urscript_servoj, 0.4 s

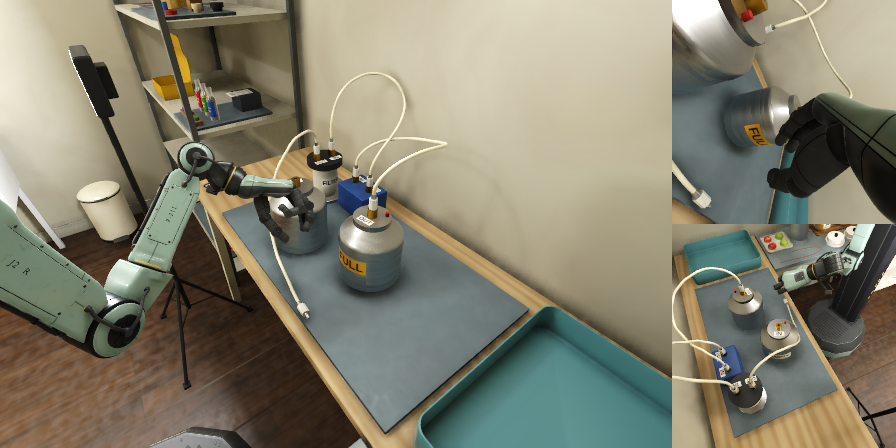R joints -14 7 119 -49 -93 3, 557 -65 221, -7 -59 -80, 95 -30 13, 36, tips 19 29 148, 31 83 150, 8 84 150, -13 49 80. Torso joints 695. Base. Camera 126 -522 712, 63 48 -61, 60 -80 -2
servoj([-0.2455, 0.1154, 2.0825, -0.8619, -1.6259, 0.0550])
rq_move(175)
set_thumb([0.019, 0.029, 0.148])
set_index([0.031, 0.083, 0.150])
set_middle([0.008, 0.084, 0.150])
set_ring([-0.013, 0.049, 0.080])
set_torso([0.695])
set_base([0.000, 0.000, 0.0000])

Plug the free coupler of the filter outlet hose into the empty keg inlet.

servoj([-0.0182, -0.0138, 2.1275, -0.5245, -1.5171, 0.1582])
set_thumb([0.020, 0.029, 0.148])
set_index([0.031, 0.084, 0.150])
set_middle([0.008, 0.085, 0.150])
set_ring([-0.013, 0.049, 0.079])
set_base([0.000, 0.000, 0.0001])
